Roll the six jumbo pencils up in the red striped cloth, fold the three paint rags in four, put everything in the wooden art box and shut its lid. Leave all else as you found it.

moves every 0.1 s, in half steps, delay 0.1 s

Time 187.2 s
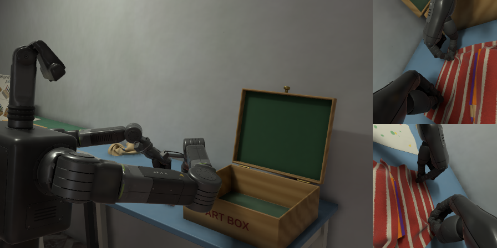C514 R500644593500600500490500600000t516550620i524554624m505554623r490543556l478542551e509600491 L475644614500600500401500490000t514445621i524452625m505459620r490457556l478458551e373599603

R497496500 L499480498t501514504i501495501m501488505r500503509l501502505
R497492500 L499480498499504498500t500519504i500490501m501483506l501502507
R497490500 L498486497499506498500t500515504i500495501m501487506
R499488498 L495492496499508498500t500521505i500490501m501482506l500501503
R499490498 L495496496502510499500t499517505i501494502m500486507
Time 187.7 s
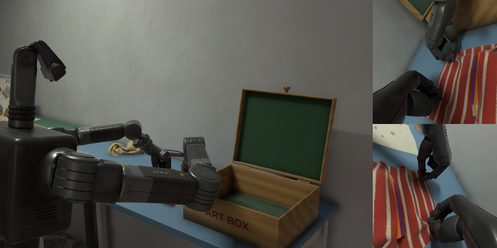C514 R500643593500600500490500600000t516550619i524555624m505554623r490543556l478542551e509599491 L474641614501600499400501493000t515446619i524449624m505458618r490460566l479461559e373598603

R499490498 L496498495502510499500t498523505i502488503m500480508
R499490498 L496498495499510498500t498520504i502492503m500484508
R499490498 L495498496499510498500t498526505i502486503m499478509
R499492498 L495498496499510498500t497512502i500497501m500491504
L496500495502510499500t499508501i499494500m500493501
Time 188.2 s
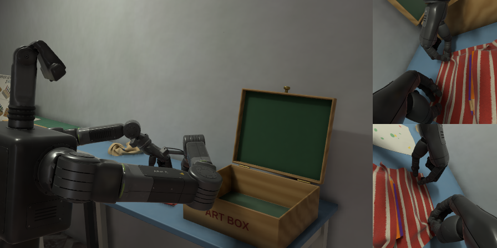C514 R500641593500600500490500600000t516550619i524555624m505554623r490543556l478542551e509599491 L474641614502600499400502502017t513469623i526437627m505438626r490460566l479461560e372598603

L496498495500508500500t500503501i499498500m501497500
L495498496499508498500t501508500i499493499m501492499
L495498496499508498500t501511500i500489499m501489499
Lt501512500i500488499m500488500
L499498498500504500500m500492500
